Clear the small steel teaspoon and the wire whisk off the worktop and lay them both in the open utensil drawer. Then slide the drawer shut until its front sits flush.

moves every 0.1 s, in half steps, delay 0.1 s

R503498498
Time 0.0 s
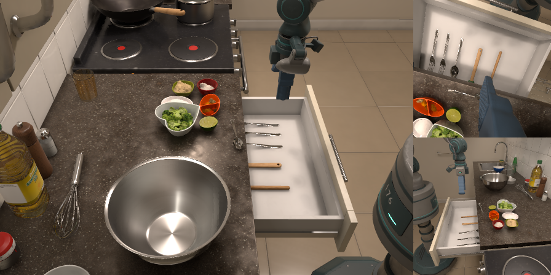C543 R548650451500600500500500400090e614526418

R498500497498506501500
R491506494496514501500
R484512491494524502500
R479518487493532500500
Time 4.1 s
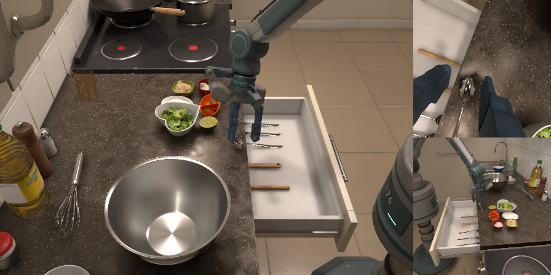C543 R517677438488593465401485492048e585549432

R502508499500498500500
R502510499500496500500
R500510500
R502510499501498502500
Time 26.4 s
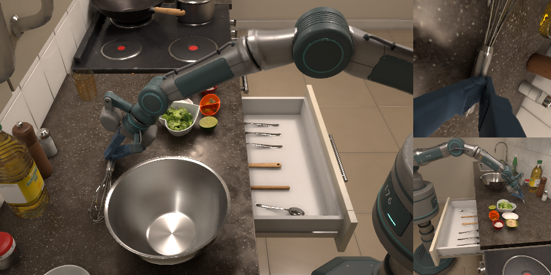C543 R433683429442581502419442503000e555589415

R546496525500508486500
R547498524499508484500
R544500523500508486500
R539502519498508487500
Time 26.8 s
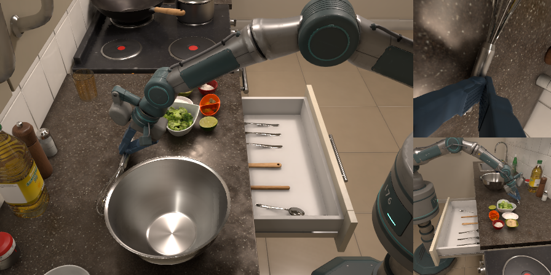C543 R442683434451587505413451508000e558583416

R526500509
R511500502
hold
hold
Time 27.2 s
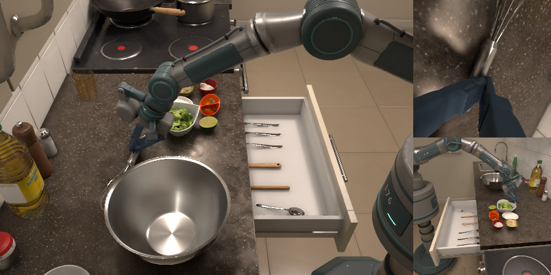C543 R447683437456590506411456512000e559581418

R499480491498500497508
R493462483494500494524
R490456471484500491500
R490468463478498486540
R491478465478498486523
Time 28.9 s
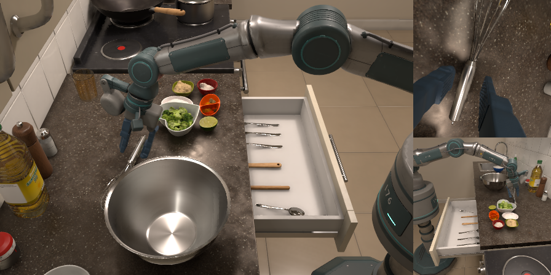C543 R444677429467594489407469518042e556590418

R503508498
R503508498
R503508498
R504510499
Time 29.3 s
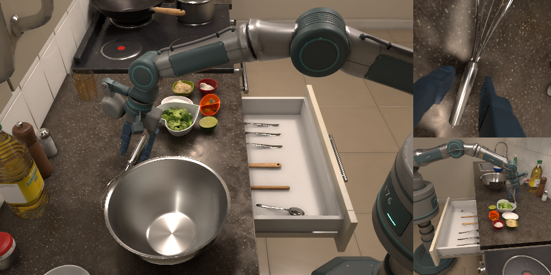C543 R444679429467594489407469518042e555591418

R504508499
R504508499
R503508498
R503510498
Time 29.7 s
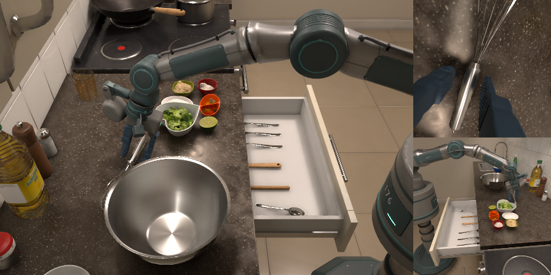C543 R444682429467594489407469518042e555592419

R503510498
R503510498
R503496498
hold
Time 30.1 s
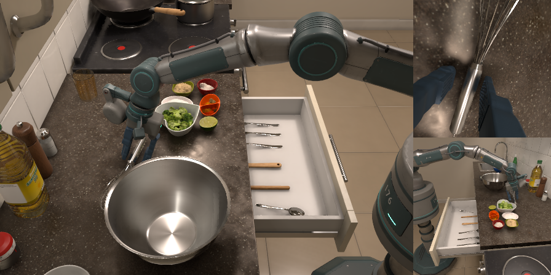C543 R444683429467594489407469518042e555594419

hold
hold
hold
hold
R503500498500500500491
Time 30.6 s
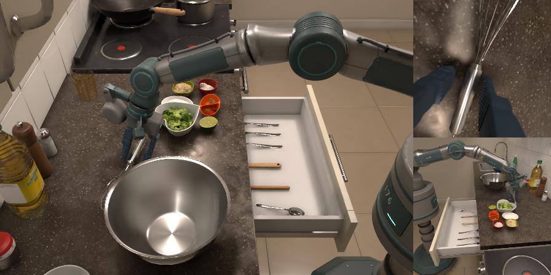C543 R444683429467594489407469518042e555593418

R504504499500500500478
R504508499
R502508499500500500470
hold
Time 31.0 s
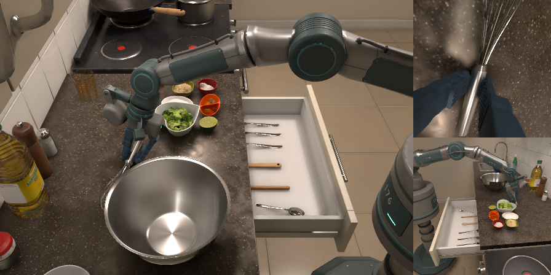C543 R444685429467594489407469518020e555594419

hold
R503494498
R503484498
R503468498
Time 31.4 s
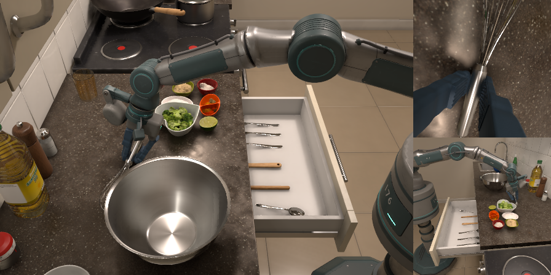C543 R444684429467594489406469518019e554595419

R503454498
R503454498
R503464498
R503478498
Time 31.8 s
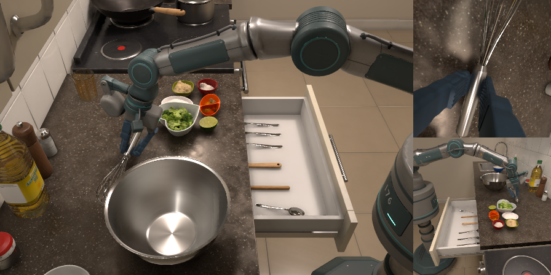C543 R444677429467594489407469518019e555591418

hold
hold
hold
hold
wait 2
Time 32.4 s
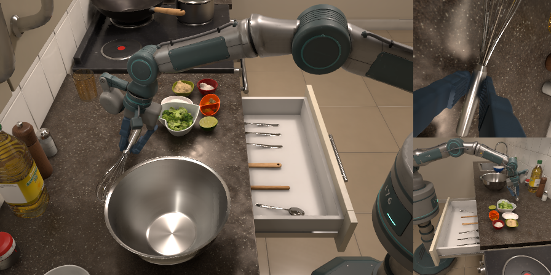C543 R444675429467594489406469518019e556590418

R503496498
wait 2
R503474515
R503450534499498498500
R514428556498496497500
R527424566498496497500
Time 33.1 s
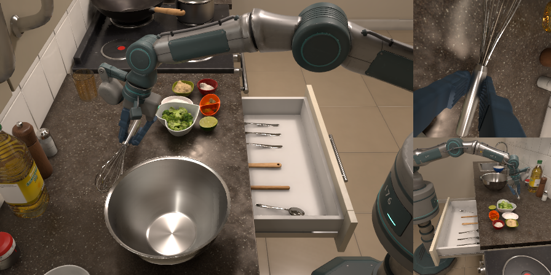C543 R444669433468594489406470517019e556589420

R548424569498496497500
R570434564498494494500
R588456556499494491500
R602474547499496491500
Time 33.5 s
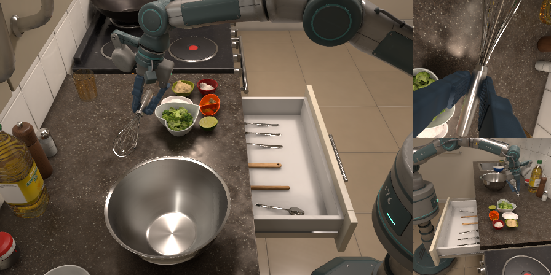C543 R452657446470595486405472514019e562580427

R609490537500496493500
R615500531500496493500
R615510524501496490500
R615514521499496488500
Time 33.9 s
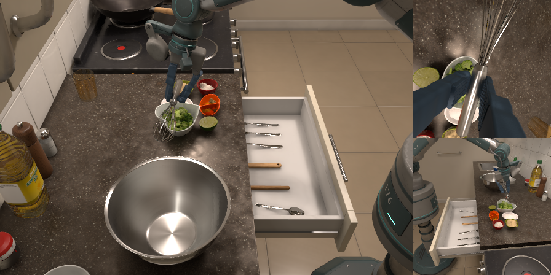C543 R477654455475596485403477511019e574561431

R614520520499496488500
R614524520499496488500
R614530515501496487500
R611534515501496487500
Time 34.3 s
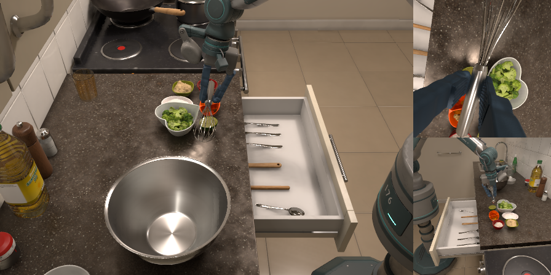C543 R500659460482597484402484509019e584551433

R609542511500496486500
R608548510500496486500
R603556506500496486500
R600560505500496486500
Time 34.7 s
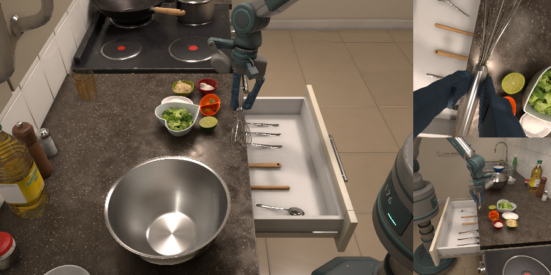C543 R522669462491598483400492506019e590546435

R595566501500496486500
R591572499500498486500
R589576496500496486500
R584578496501496487500
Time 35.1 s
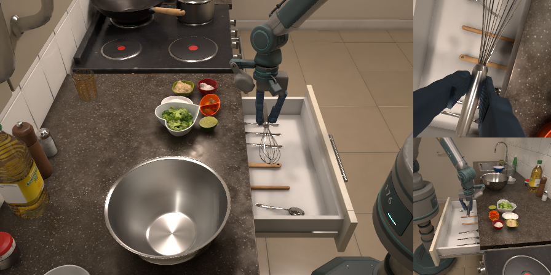C543 R539682463500599483400501504019e591547439

R583580495501496487500
R582580493501498487500
R580580494500496486500
R575578493499496488500
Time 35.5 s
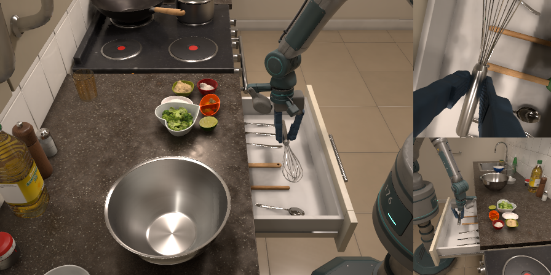C543 R558701462511598483401511501019e588554445

R557568495501498490500
R538556496
R518546498
R508540497
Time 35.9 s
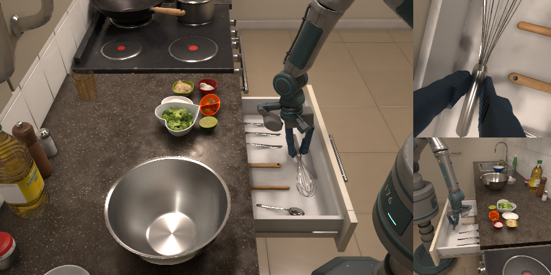C543 R568715461517597483401517500019e584563452

R502524499
hold
R502496499
hold
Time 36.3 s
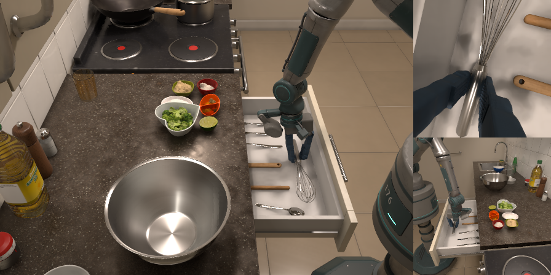C543 R568720461517597483401517500019e582568454

hold
hold
R499496498
hold
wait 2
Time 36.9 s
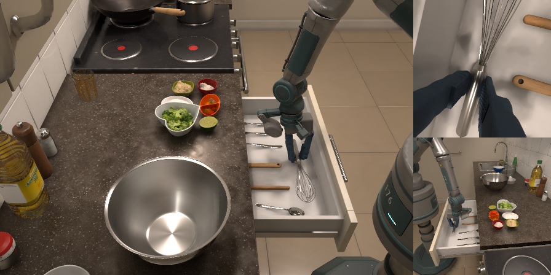C543 R568720461517597483401517500019e582568453

R502498499500498500517
hold
hold
hold
hold
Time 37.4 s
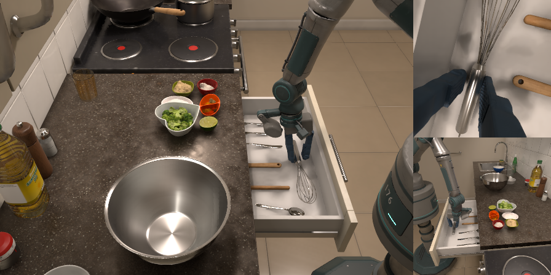C543 R568720461517597483401517499035e582568453

hold
R499486498500502500500
R497464499
R498438504498506501500
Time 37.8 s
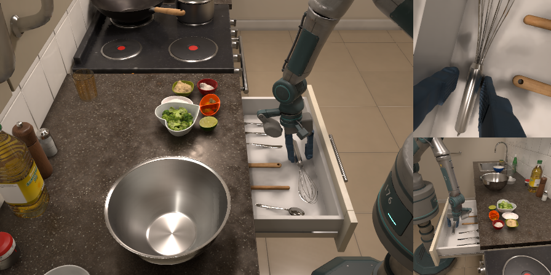C543 R568719461517597483401517500036e582567453

R504420509498514504500
R511410517496522508500
R517406522495530511500
R531410525492534510500
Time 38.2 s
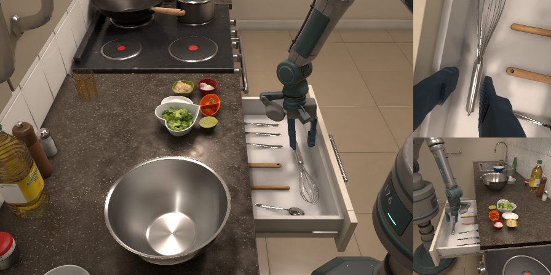C543 R568705463512597480401514508036e591556451

R548420525492534510500
R569442524492532510497
R587464519493530507500
R598486516492528506472
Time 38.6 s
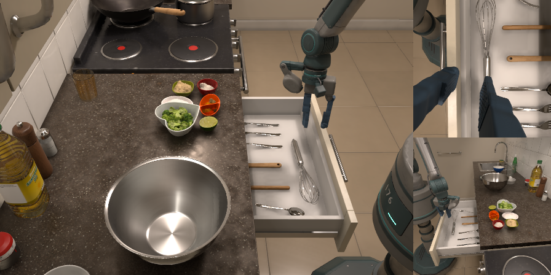C543 R577689469499597474405507531036e608543451

R602504511491526504500
R596524503491526504481
R588544494489528505500
R574564484488528503500
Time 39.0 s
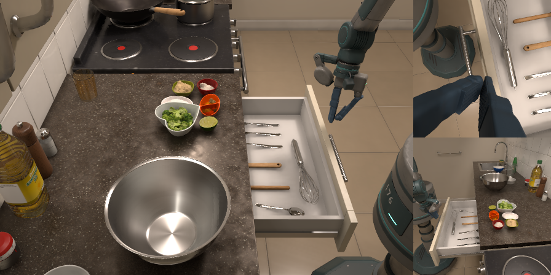C543 R597689471489594469413505549000e622541458

R561580476488528503500
R543584474489524502500
R529578478494518502500
R516566484497512499500
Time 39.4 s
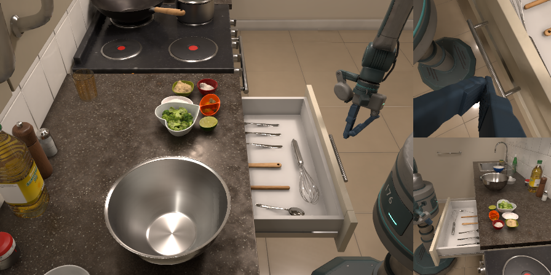C543 R609705468478591464424508565000e629553474

R505556489
R499538496500502500500
R499516498
hold
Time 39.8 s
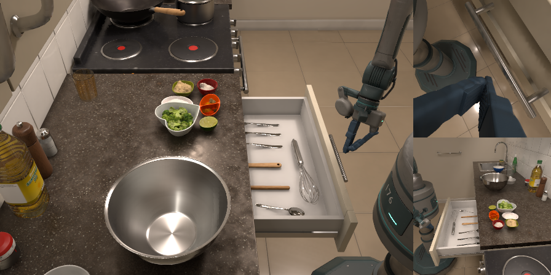C543 R611717466476590463428509569000e628565482

hold
hold
R492498498
R484498498
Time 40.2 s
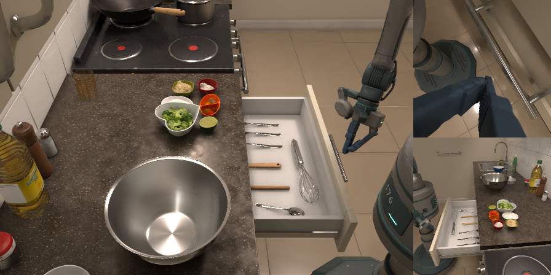C543 R611717466476590464428509569000e628565483

R480498499
R482498498501500502500
R482498498
R480498499
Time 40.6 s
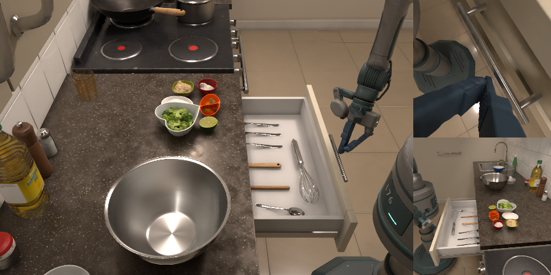C543 R607717466476590464428509569000e625565482

R473498499499502503500
R461498500499502506500
R448500499500502507500
R437500499502502506500
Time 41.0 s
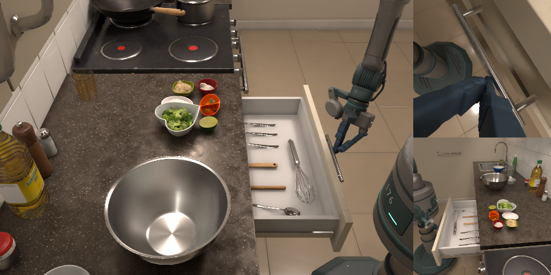C543 R601717466474590464428507569000e621566481

R427500499501502509500
R421500498501502509500
R420498499501502509500
R420498499501502509500
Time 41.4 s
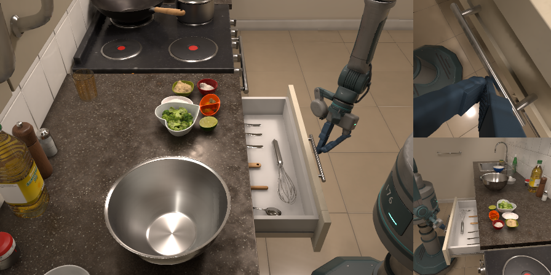C543 R587718466469588465429503570000e612567478

R420498499499502510500
R420498499499502510500
R420498499501502509500
R418498497501502509500
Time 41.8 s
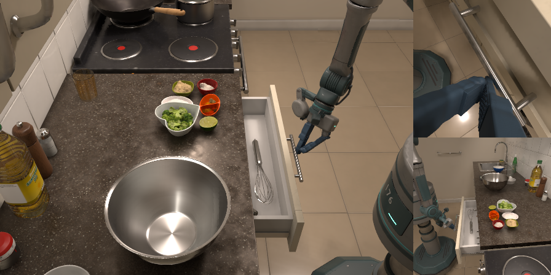C543 R570718466463586465429499571000e603570474

R421498498501502509500
R421498498499502510500
R426498497499502510500
R431498498501500509500
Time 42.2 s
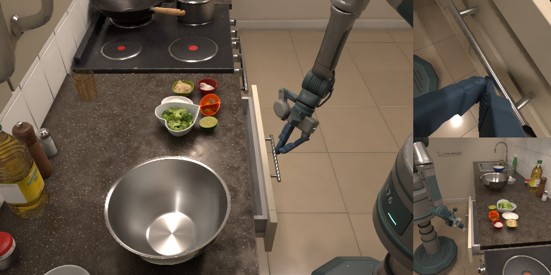C543 R553718466458584466431494572000e595572470

R443498497503500508500
R448498499502502506500
R456498498499502506500
R460498498499502506500
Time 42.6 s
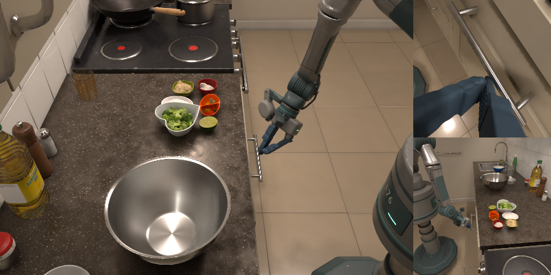C543 R540719466454582467431490572000e589575467

R474498498
R490496499501500502500
R502496499
hold
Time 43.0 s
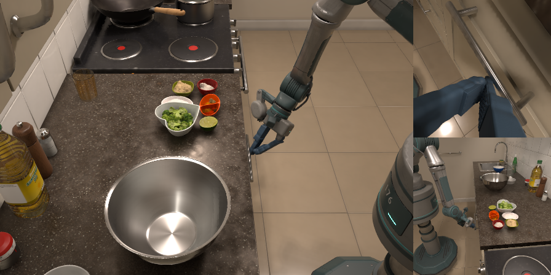C543 R534719465452581467432489572000e587577466

hold
R499498498
R493498497
R489498498
R486496497
